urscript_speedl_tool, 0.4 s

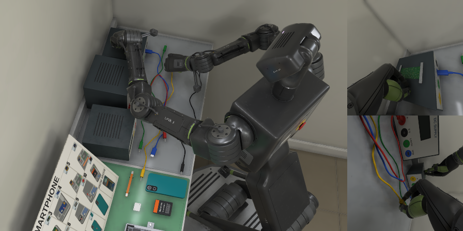R 102 1310 1087, -5 80 60, -100 -3 -4, 1, tips 14 35 125, 16 57 126, 6 44 68, -10 40 59, -21 39 54. L -103 1248 1119, -1 100 6, 45 6 -89, 0, tips 15 -37 124, 16 -56 125, 7 -44 74, -10 -40 66, -21 -39 60. Base. Camera 1345, 7 84 54, 100 -8 0

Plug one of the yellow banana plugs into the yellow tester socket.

speedl(in_tool([-0.019, 0.024, -0.019, -0.41, 0.02, -0.55]), a=5) # right
rq_move(255) # right
set_thumb([0.000, 0.000, 0.000]) # right
set_index([0.000, 0.000, 0.000]) # right
set_middle([0.000, 0.002, -0.006]) # right
set_ring([0.000, 0.002, -0.003]) # right
set_little([-0.001, 0.002, -0.003]) # right
speedl(in_tool([0.001, -0.001, 0.000, 0.00, 0.00, 0.00]), a=5) # left
rq_move(255) # left
set_thumb([0.000, 0.000, 0.000]) # left
set_index([0.000, 0.000, 0.000]) # left
set_middle([0.000, 0.000, 0.000]) # left
set_ring([0.000, 0.000, 0.000]) # left
set_little([0.000, 0.000, 0.000]) # left
set_base([0.000, 0.000, 0.000])
